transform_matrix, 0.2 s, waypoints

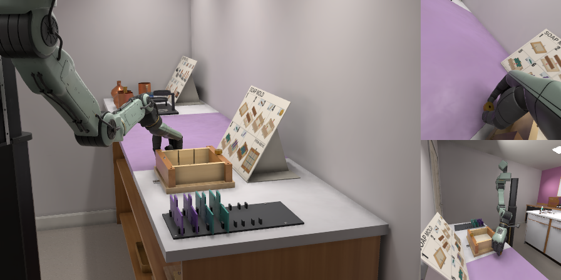R -60 745 19, 0 0 -100, 29 96 0, 11, tips 19 34 149, 21 76 150, 8 53 89, -14 48 79. Base. Camera 984 -833 559, -46 85 -24, 88 48 -1
matrix: -0.956 0.292 0.000 -0.060 0.292 0.956 0.004 0.745 0.002 0.003 -1.000 0.019; gripper: 0.011; thumb: 0.019 0.034 0.149; index: 0.021 0.076 0.150; middle: 0.008 0.053 0.089; ring: -0.014 0.048 0.079
base: 0.000 0.000 0.000

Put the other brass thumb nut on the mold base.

matrix: -0.956 0.292 -0.001 -0.060 0.292 0.956 0.002 0.745 0.001 0.002 -1.000 0.019; gripper: 0.000; thumb: 0.020 0.045 0.146; index: 0.023 0.065 0.148; middle: 0.008 0.053 0.085; ring: -0.014 0.048 0.075
